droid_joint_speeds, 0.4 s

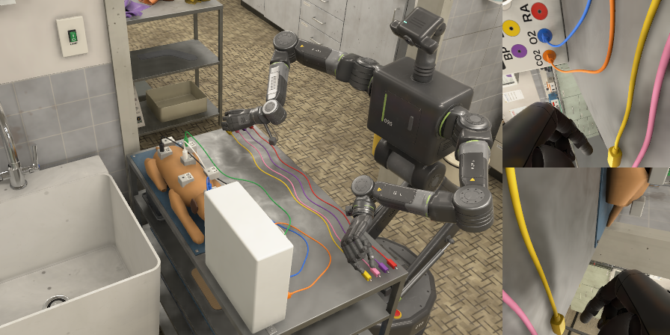R joints 105 74 -125 121 -161 93 -132, 420 -510 40, -14 -83 -54, 99 -15 -2, 10, tips 15 29 124, 15 64 125, 6 43 74, -10 40 66, -21 39 60. L joints 90 42 -106 115 22 -107 48, 501 294 40, 7 84 -54, -99 10 2, 11, tips 15 -28 125, 16 -65 126, 6 -44 74, -10 -40 66, -21 -39 60. Torso joints 241. Base. Camera 1389 915 1141, -48 -64 -60, -81 58 4

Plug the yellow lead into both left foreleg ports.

[0.02, -0.06, -0.12, -0.06, -0.01, -0.05, 0.11, 0.89, 0.000, 0.000, 0.000, 0.000, 0.000, 0.000, 0.000, 0.000, 0.000, 0.000, 0.000, 0.000, 0.000, 0.000, 0.000, -0.05, -0.02, -0.03, -0.06, -0.04, 0.04, 0.03, 0.89, 0.000, 0.000, 0.000, 0.000, 0.000, 0.000, 0.000, 0.000, 0.000, 0.000, 0.000, 0.000, 0.000, 0.000, 0.000, 0.000, 0.000, 0.000, 0.000]
